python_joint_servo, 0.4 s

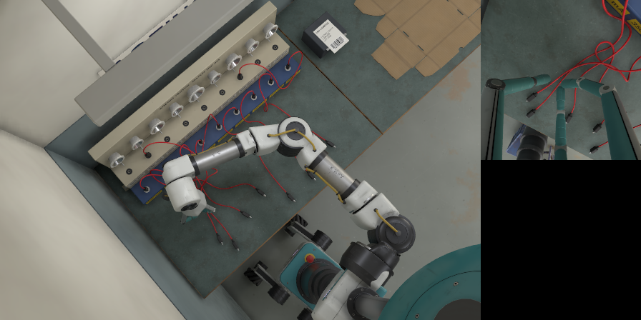R joints 96 11 -80 76 -90 100 -23, 547 88 87, -10 1 -100, -3 -100 -1, 14, tips 0 -26 199, 6 3 200, -6 3 199. Torso joints 231. Base. Camera 381 68 1525, 12 -13 -98, -76 -64 0
arm.servo_j([1.681, 0.195, -1.404, 1.331, -1.564, 1.746, -0.398])
arm.gripper.move(0.014)
arm.move_thumb(0.000, -0.026, 0.199)
arm.move_index(0.006, 0.003, 0.200)
arm.move_middle(-0.006, 0.003, 0.199)
torso.move(0.231)
base.move(0.000, 0.000, 0.000)

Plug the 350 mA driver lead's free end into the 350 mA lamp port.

arm.servo_j([1.472, 0.213, -1.367, 1.348, -1.357, 1.730, -0.118])
arm.move_index(0.005, 0.004, 0.199)
